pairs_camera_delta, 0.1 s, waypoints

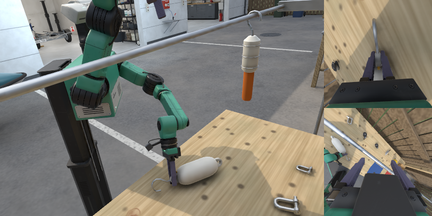R -12 -205 436, 29 96 3, -20 9 -98, 80. L 44 293 869, 11 99 1, -29 3 96, 16. Camera 1544, -9 -88 -46

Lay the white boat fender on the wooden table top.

R: position x=+0 y=+0 z=+0 rotation rx=-0.1 ry=+0.0 rz=+0.0 | L: position x=+0 y=+0 z=+0 rotation rx=+0.0 ry=+0.0 rz=-0.6 grip=+18
